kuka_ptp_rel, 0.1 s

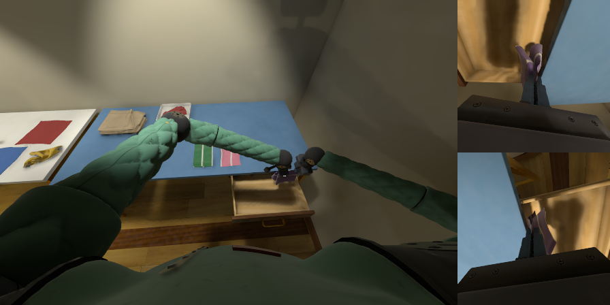R joints 12 66 -42 114 47 -67 -47, 586 -445 880, 21 1 -98, -98 0 -21, 3. L joints 71 -4 -113 87 52 -54 16, 585 -354 879, 20 -29 -93, 98 0 21, 4. Torso joints 915. Base. Camera 138 -14 1667, 61 -4 -79, -6 -100 0

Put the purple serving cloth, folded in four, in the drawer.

R: PTP_REL {A1 -0.99, A2 -0.23, A3 0.12, A4 -0.39, A5 -2.59, A6 2.36, A7 0.84}
R: GRIP(0.0)
L: PTP_REL {A1 -0.56, A2 -0.48, A3 -0.66, A4 -0.63, A5 -3.14, A6 -0.39, A7 1.55}
L: GRIP(0.0)
